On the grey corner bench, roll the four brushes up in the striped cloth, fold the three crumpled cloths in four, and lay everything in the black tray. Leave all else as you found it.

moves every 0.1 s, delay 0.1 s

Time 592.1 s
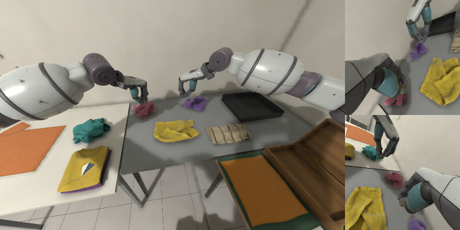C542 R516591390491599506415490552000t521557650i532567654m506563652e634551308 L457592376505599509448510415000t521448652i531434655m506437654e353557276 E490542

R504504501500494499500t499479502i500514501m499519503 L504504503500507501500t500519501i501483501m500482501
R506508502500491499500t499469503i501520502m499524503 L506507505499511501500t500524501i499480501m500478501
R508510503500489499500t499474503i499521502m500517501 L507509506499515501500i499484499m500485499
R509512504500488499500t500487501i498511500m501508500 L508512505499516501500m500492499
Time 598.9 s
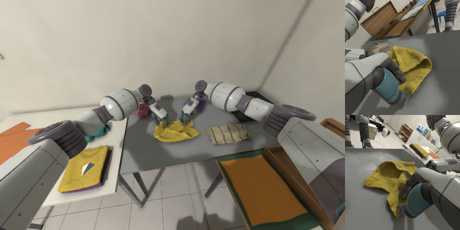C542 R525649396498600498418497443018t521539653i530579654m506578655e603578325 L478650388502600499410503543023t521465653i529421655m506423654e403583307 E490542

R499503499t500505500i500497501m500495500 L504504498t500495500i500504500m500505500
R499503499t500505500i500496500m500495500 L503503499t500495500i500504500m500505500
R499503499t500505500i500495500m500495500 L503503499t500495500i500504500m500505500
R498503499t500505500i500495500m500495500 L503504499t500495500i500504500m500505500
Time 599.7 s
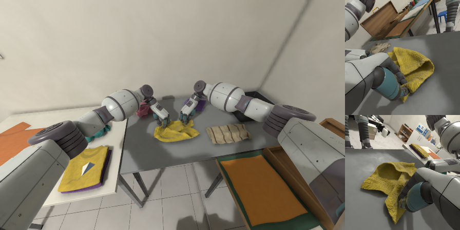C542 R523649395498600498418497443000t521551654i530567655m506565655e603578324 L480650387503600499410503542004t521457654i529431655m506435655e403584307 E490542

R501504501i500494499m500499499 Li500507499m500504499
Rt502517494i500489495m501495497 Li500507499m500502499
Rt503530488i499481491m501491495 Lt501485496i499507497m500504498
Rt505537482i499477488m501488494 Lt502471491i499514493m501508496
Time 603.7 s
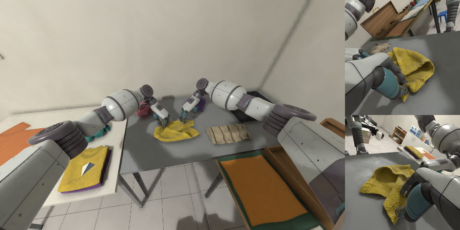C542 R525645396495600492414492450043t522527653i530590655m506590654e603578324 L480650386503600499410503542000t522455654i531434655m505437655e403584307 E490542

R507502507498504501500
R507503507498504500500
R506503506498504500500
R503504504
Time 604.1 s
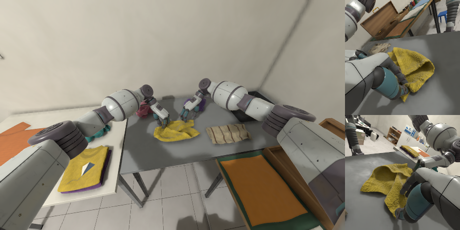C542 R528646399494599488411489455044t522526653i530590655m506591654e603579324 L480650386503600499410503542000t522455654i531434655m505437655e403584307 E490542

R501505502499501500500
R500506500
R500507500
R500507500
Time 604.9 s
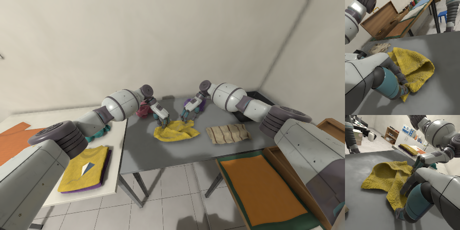C542 R528649400493599487410488458044t522526653i530591655m506591654e601580325 L480650386503600499410503542000t522455654i531434655m505437655e403584307 E490542

hold
Rt499499501
hold
R500502501
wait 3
R500503501
R500504500
Rt499498499
hold
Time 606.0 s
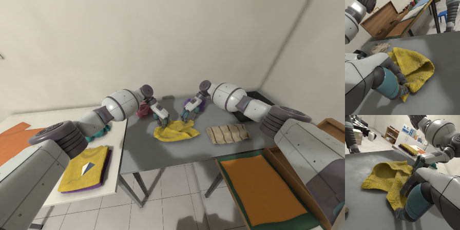C542 R528649400493599487410489458044t522526654i530591655m506591654e601580325 L480650387503600499410503542000t522455654i531434655m505437655e403584307 E490542

hold
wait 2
R499504501t500501501i500495500m500497500
R498504500t500503501i500494500m500495500
R497504499i500493499
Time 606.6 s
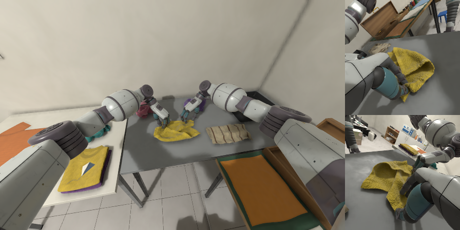C542 R528649400494599487410489458043t522526653i530588655m506589654e601580325 L480650387503600499410503542000t522455654i531434655m505437655e403584307 E490542

Rt500505500i500493499m500495500
R497505499t500505500i500494500m500495500
R497504499t500505500m500495500
R497504499t500505500i500496500m500495500
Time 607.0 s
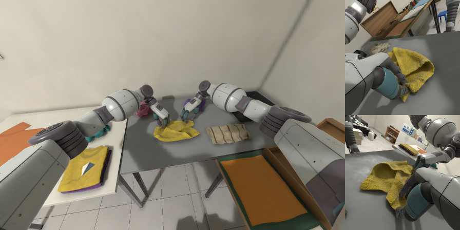C542 R527649399494599488410489458030t522531653i530579655m506582654e601581325 L480650387503600499410503542000t522455654i531434655m505437655e403584307 E490542

R497504499t500505500i500495500m500495500
R497504499t500505500i500495500m500495500
R497504499t500505500i500495500m500495500
R497504499t500505500i500494500m500495500
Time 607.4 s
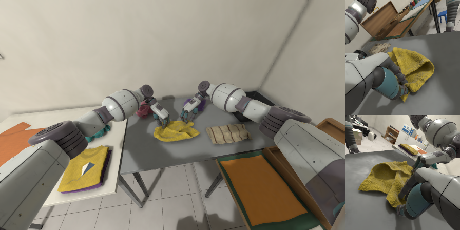C542 R526649399494599487410489458019t522536653i530574655m506577654e601581325 L480650387503600499410503542000t522455654i531434655m505437655e403584307 E490542

R497504499t500505500i500494500m500495500
R497504499t500505500i500494500m500495500
R497504499t499505500i500493500m500495500
R497504499t499505500i500493499m500495500
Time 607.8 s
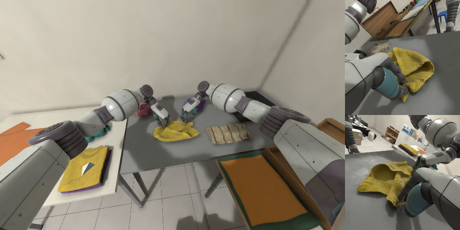C542 R525649398493599487410488458007t522542653i530568655m506571655e601581324 L480650387503600499410503542000t522455654i531434655m505437655e403584307 E490542

R497504499t500505500i500494499m500495500
Rt500506500i500496499m500494500
Rt500502499m500494499
Rt500504499m500498499
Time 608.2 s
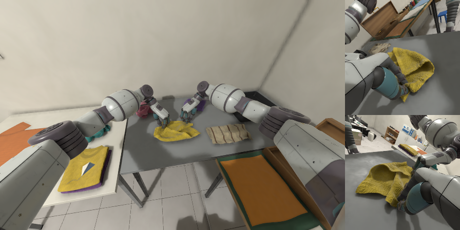C542 R524649398493599487410488458000t522544654i530563655m506566655e601581324 L480650387503600499410503542000t522455654i531434655m505437655e403584307 E490542

Rt501518495i499489496m500495497
Rt503530489i499481492m500492495
Rt504538483i498475488m501489494
Ri500474488
Rm501492496
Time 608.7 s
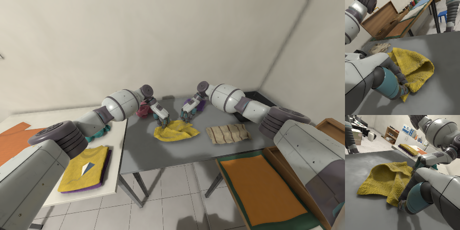C542 R524650398493599487410488458000t521547653i528562655m506561653e601581324 L480650387503600499410503542000t522455654i531434655m505437655e403584307 E490542

hold
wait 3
R500501500 L500502500
R499499500 L500499500499499500500
R499495500501500500500 L499496500499498500500
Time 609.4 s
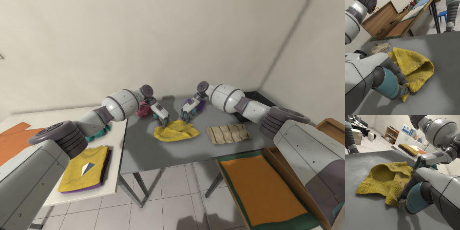C542 R524650397493599487410488458000t521547653i530562655m507560653e601581324 L480650386503600499410503542000t522455654i531434655m505437655e403584307 E490542

R499492500 L499492500500498499500
R500489500501499500500 L500490499500498499500
R500490499501499500500 L500489499499498499500t504462483
R499490500 L500490500499498500500
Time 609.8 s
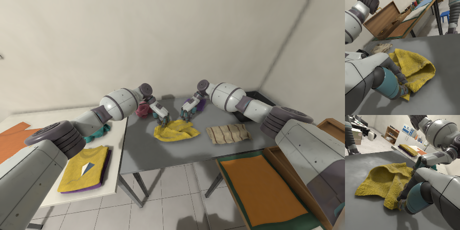C542 R524646397493599489411489457000t521548653i531562655m507560653e603580324 L480646386504600499408504540000t522455654i531434655m505437655e401583306 E490542

R499491500501500500500 L500490501500498500500
R499490500 L500490501500498499500
R500491499501499499500 L499490500499498499500
R500492499 L499492500499498500500
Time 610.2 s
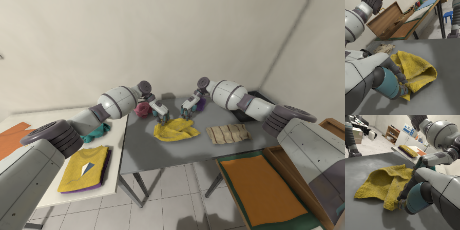C542 R524642397494599490411490456000t521548653i531562655m507560653e604579324 L480642386504600498407505537000t522455654i531434655m505437655e399582306 E490542

R500493499 L500493500500498500500
R500495500 L500495500
R499496500501500500500 L500496500
hold
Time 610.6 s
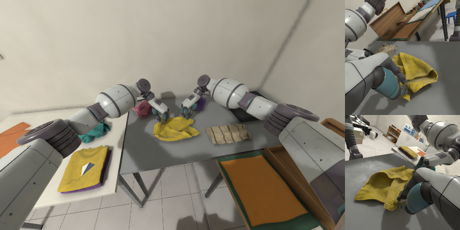C542 R524639397494599490411491456000t521548653i531562655m507560653e604577324 L480639386504600498406505535000t522455654i531434655m505437655e398581306 E490542

hold
hold
hold
R500495500 L499495500500499499500
R500489500 L498489500500498499500e494493500
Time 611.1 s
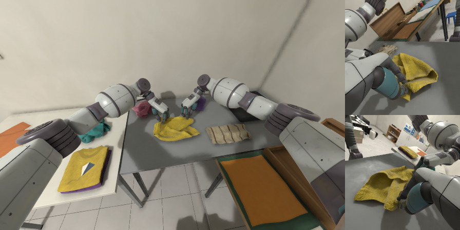C542 R523638397494599491411491456000t521548653i531562655m507560653e605577324 L480638386505600498406505535000t522455654i531434655m505437655e398581306 E490542

R499482500501501501500e506490500 L497482500500498500500
R498478499 L496478500500497500500
R499477499 L496477500499497499500
R499477499500501501500 L496476501499497499500
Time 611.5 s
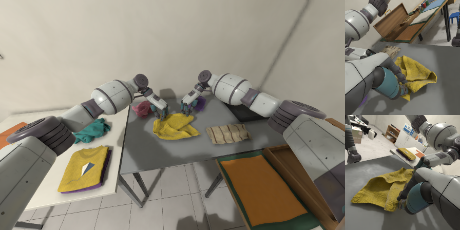C542 R523631397494599492411491456000t521548653i531562655m507560653e607574324 L478631386505600498405506531000t522455654i531434655m505437655e395578306 E490542

R498476500 L496476501500497499500
R499476499501501501500 L496477500500497499500
R498476499501501501500e506489500 L496477500e492489500
R498476499 L496476501500498499500e493488500
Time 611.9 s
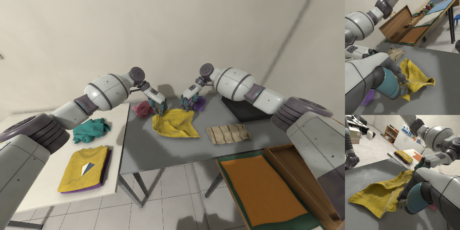C542 R522619396492599494410490458000t521548653i531562655m507560653e609569324 L477619387507600498404507527000t522455654i531434655m505437655e391573305 E490542

R498476500500501501500 L496475501499497499500e493489499
R498476500501501501500 L496476500499497499500e494490499
R499477499501501501500 L496477500500497499500
R498475499501501501500 L496476501500497499500m502514492
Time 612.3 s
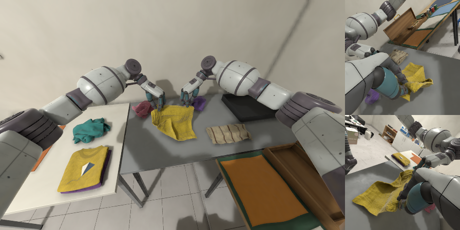C542 R521610396491599495410490459000t521548653i531562655m507560653e611566324 L475610387508600498403508523000t522455654i531434655m505437655e389569305 E490542

R498477499500501501500 L495476501499497499500
R497476500500501501500 L495476501499497499500
R498476501 L495476501500497499500
R498476500499502500500 L495477501500498499500e494487499
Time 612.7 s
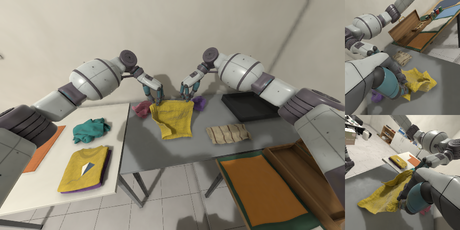C542 R520600396489599496409489460000t521548653i531562655m507560653e611563324 L473600387510599497402510519000t523455654i531434655m511436656e387566304 E490542

R497477500499502501500 L495476501500498499500m496514492
R497476500e500488502 L495476501500498499500i497524489
R497476500500501501500 L496477501500497499500
R498476501500502500500 L495476501
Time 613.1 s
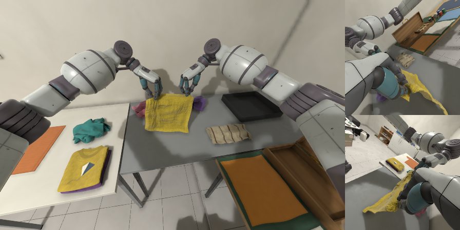C542 R519589396488599495408487462000t521548653i531562655m507560653e611559325 L471589388511599498402511516000t522455654i531434655m504437655e385561304 E490542

R498477501 L495476501499498499500
R497476500499501501500 L495476501499497499500
R497476500499501501500 L494477501500497499500t505461483e495487499
R497476501 L494477501500498499500
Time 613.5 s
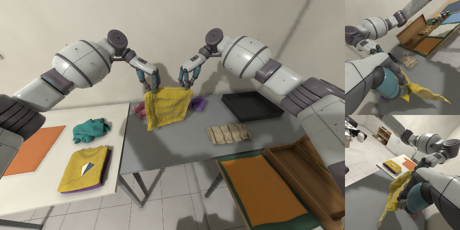C542 R518579396487599495408486464000t521548653i531562655m507560653e610555326 L470579388513599498402513512000t521455654i531434655m504437655e384557304 E490542

R497479501500501500500 L495479501500498499500
R497483500500502500500t505532485e500490501 L497482501500498499500
R499487501 L497486501500498500500i498525488
R500490500 L498491500m503514493
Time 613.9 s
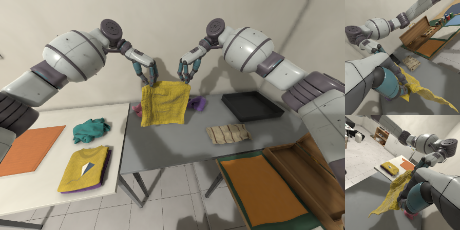C542 R516570397487599495407486466000t521550652i531560654m506561653e609550327 L467570388514599498401514509000t521455654i530434655m504437655e382552304 E490542

R499496500500500501500 L499496500
hold
hold
hold
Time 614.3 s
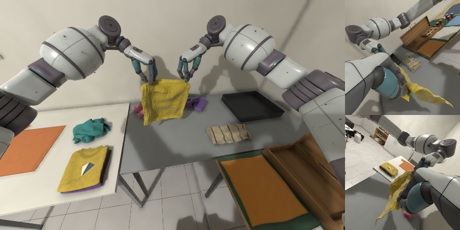C542 R516569397486599495407485466000t521550652i531560654m506561653e609550327 L467569388514599498401514509000t521455654i529434655m504437656e382551304 E490542

hold
hold
hold
R501499500
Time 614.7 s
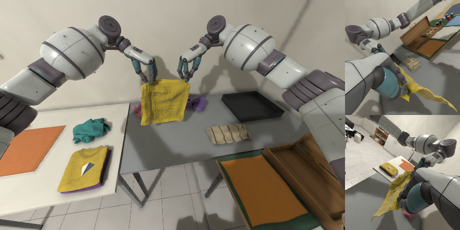C542 R516569397486599495407485466000t521550652i531560654m506561653e609550327 L467569388514599498401514509000t521455654i529434655m504437656e382551304 E490542

hold
hold
hold
hold
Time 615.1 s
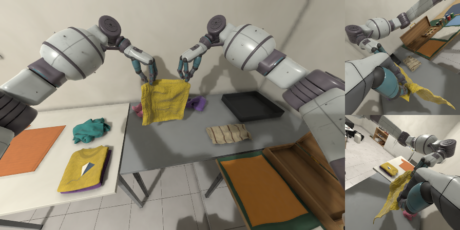C542 R516569397486599495407485466000t521550652i531560654m506561653e609550327 L467569388514599498401514509000t521455654i529434655m504437656e382551304 E490542

hold
hold
hold
hold
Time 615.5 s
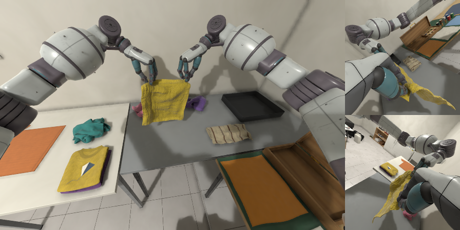C542 R516569397486599495407485466000t521550652i531560654m506561653e609550327 L467569388514599498401514509000t521455654i529434655m504437656e382551304 E490542

hold
hold
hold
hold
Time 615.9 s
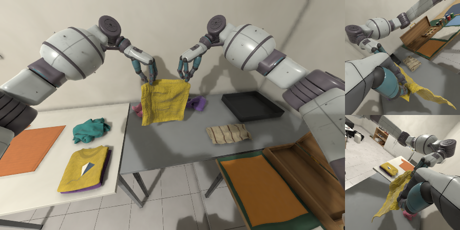C542 R516569397486599495407485466000t521550652i531560654m506561653e609550327 L467569388514599498401514509000t521455654i529434655m504437656e382551304 E490542

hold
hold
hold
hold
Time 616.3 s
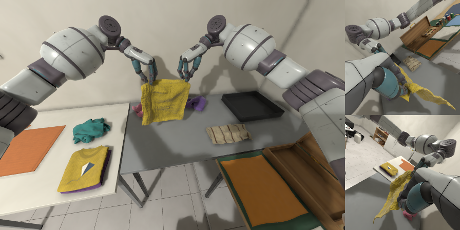C542 R516569397486599495407485466000t521550652i531560654m506561653e609550327 L467569388514599498401514509000t521455654i529434655m504437656e382551304 E490542

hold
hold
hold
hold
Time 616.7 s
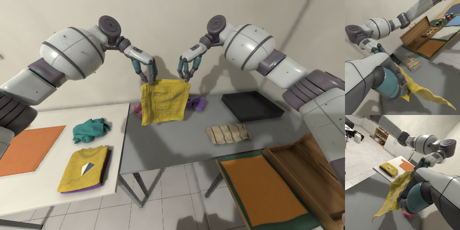C542 R516569397486599495407485466000t521550652i531560654m506561653e609550327 L467569388514599498401514509000t521455654i529434655m504437656e382551304 E490542

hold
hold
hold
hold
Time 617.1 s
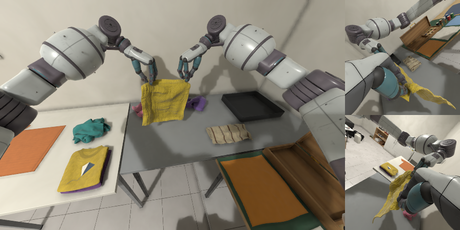C542 R516569397486599495407485466000t521550652i531560654m506561653e609550327 L467569388514599498401514509000t521455654i529434655m504437656e382551304 E490542

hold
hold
R500505503 L500504503500501500500
R500510506500499499500 L499510506500502500500
R499517509500498499500 L498516509500503500500
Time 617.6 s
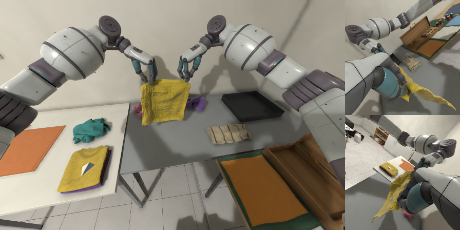C542 R516569397486599495407485466000t521550652i531560654m506561653e609550327 L467569389514599498401514509000t521455654i529434655m504437656e383551304 E490542

R498520510500498500500 L497520510500505500500
R499521508500498500500 L498521508500505500500
R500519506e496505502 L500519505500505500500e508504504
R500517502501498500500e499503500 L500516502501505501500
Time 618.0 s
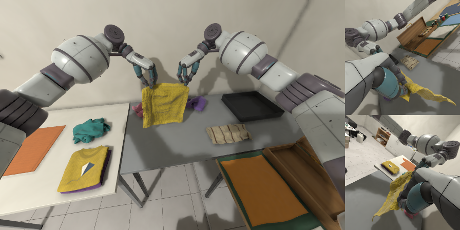C542 R516577401487599494408486463000t521550652i531560654m506561653e605553329 L467577392514599497402515516000t521455654i529434655m504437656e387555306 E490542

R500516498 L500515499501505501500
R501515494500498499500 L501515494500503500500
R502514490 L502514490500503500500
R503512485500499500500 L502513485500503500500
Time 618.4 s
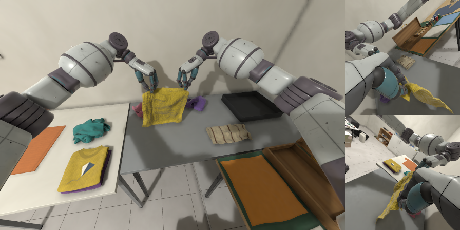C542 R516585400488599494409487461000t521550652i531560654m506561653e606556328 L467585391514599497404514522000t521455654i529434655m504437656e387558306 E490542

R504512481500499500500 L503512481500503500500
R504512478500498500500 L504511478500503500500
R504511478 L504511478500503500500e488508490
R504511478500498501500 L504511478499502500500e488507490
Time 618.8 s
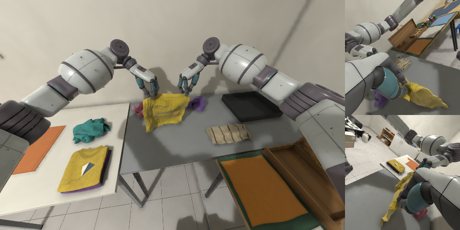C542 R517590393488599495410487459000t521550652i531560654m506561653e612559325 L468590384513599497405514527000t521455654i529434655m504437656e384562303 E490542

R504511479 L504512478499503500500e490510491
R504513480499499500500 L504514480e490510491
R504513482499499500500 L503513482500502500500
R503513483 L503513483
